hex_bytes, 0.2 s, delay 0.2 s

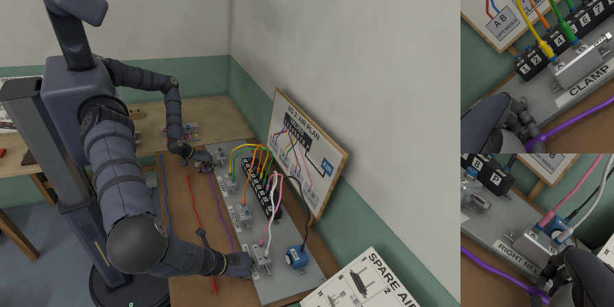R 71 825 389, 18 98 5, 94 -19 29, 1, tips 18 34 106, 18 56 108, 6 44 65, -10 41 58, -21 40 53. L -76 826 874, 18 98 6, -94 19 -28, 0, tips 18 -34 106, 18 -56 108, 7 -43 65, -10 -41 57, -22 -41 52. Base. Camera 843, 3 63 78, 100 -4 0

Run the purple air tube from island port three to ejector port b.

9E387A7D17DE804801FF08008008008008008008008008007F48077FF8008008006267E474A83B7FD7FFFFF8008008008008008008007F67F47F47E97F8800800800800800800
